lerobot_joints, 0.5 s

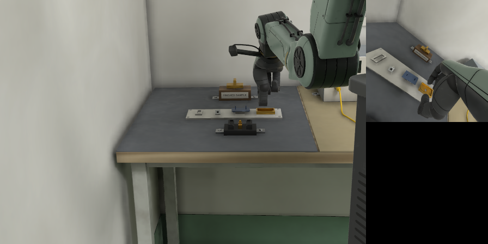R joints 11 16 82 -9 -62 15, 679 -127 860, 0 1 -100, 91 -42 -1, 19, tips 22 30 129, 23 83 131, 8 52 89, -13 48 80. Torso joints 748. Camera -588 501 1300, 90 -28 -33, -31 -95 -5
{"j1.pos": 11.2, "j2.pos": 15.7, "j3.pos": 82.2, "j4.pos": -8.9, "j5.pos": -62.2, "j6.pos": 15.5, "grip.pos": 16, "thumb_x.pos": 22.4, "thumb_y.pos": 29.7, "thumb_z.pos": 128.8, "index_x.pos": 22.8, "index_y.pos": 83.1, "index_z.pos": 130.9, "middle_x.pos": 8.0, "middle_y.pos": 52.2, "middle_z.pos": 89.0, "ring_x.pos": -13.2, "ring_y.pos": 48.2, "ring_z.pos": 79.9, "t1.pos": 748.5}

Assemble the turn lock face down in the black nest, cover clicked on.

{"j1.pos": 12.4, "j2.pos": 17.6, "j3.pos": 76.7, "j4.pos": -8.6, "j5.pos": -58.1, "j6.pos": 14.8, "grip.pos": 16, "thumb_x.pos": 22.5, "thumb_y.pos": 29.6, "thumb_z.pos": 128.8, "index_x.pos": 22.9, "index_y.pos": 83.1, "index_z.pos": 130.8, "middle_x.pos": 8.0, "middle_y.pos": 52.2, "middle_z.pos": 89.1, "ring_x.pos": -13.4, "ring_y.pos": 48.4, "ring_z.pos": 79.4, "t1.pos": 748.5}
